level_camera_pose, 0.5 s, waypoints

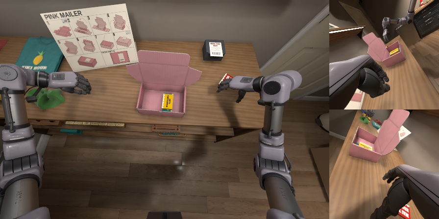R 325 564 298, 0 100 -1, -79 0 62, 90, tips 15 -6 124, 25 99 126, 5 99 126, -15 99 122, -38 96 106. L -378 527 295, 25 97 7, -93 26 -26, 5, tips 15 -37 124, 21 -57 126, 5 -57 126, -12 -58 122, -30 -58 110. Base. Head 0 69. Camera 1525, 0 93 36, 100 0 0
R581641325500600499421500562090t500500500i500500500m500500500r500500500l500500500 L406632324525597507407526474005t500500500i500500500m500500500r500500500l500500500 B500500500 E500500

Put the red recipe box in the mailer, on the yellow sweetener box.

R595652360500600500421500561090t500501500r500499500l501499500 Lt501499499i500501500
